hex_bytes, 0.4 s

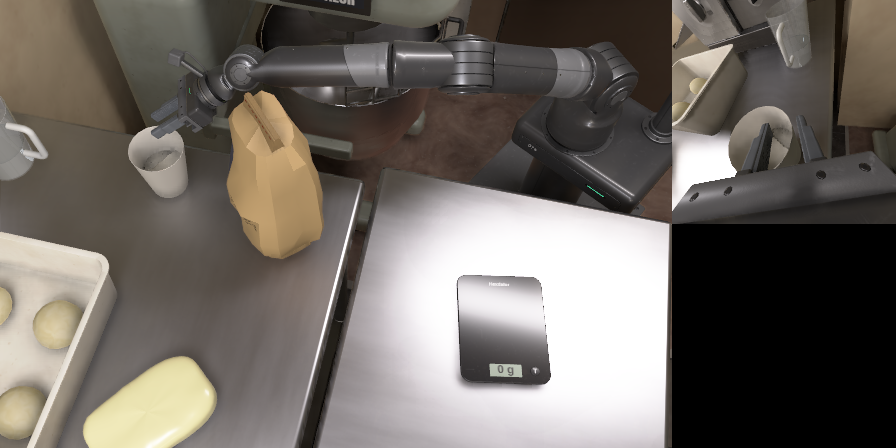R -363 1150 832, -83 52 -19, -14 12 98, 36. Camera 1297, -1 89 47, 100 1 0

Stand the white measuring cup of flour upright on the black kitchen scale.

75B80E9E1800800800AC9
